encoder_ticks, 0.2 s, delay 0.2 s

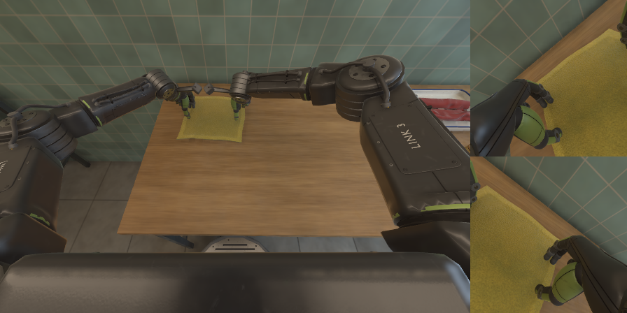R joints 92 6 -117 66 63 -52 82, 636 -7 43, 1 2 -100, 100 -6 1, 46, tips 15 16 124, 24 77 125, 6 78 125, -10 40 66, -22 39 60. L joints 76 35 -87 73 56 -52 46, 648 191 39, 0 -3 -100, -100 7 0, 47, tips 15 -16 124, 24 -78 125, 6 -78 125, -10 -40 66, -21 -39 60. Torso joints 410. Base. Head 0 57. Camera 94 1 545, 54 0 -84, 0 -100 0
3095,2116,715,2793,2761,1456,2977,46,15,16,124,24,77,125,6,78,125,-10,40,66,-22,39,60,2908,2444,1060,2881,2682,1461,2567,47,15,-16,124,24,-78,125,6,-78,125,-10,-40,66,-21,-39,60,410,0,0,2048,2047,2699

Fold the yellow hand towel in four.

3080,2109,708,2782,2745,1465,2990,46,15,16,124,24,77,125,6,78,125,-10,40,66,-21,39,60,2905,2440,1044,2867,2682,1481,2571,46,15,-16,124,24,-78,125,6,-78,125,-10,-40,66,-21,-39,60,411,0,0,2048,2047,2699
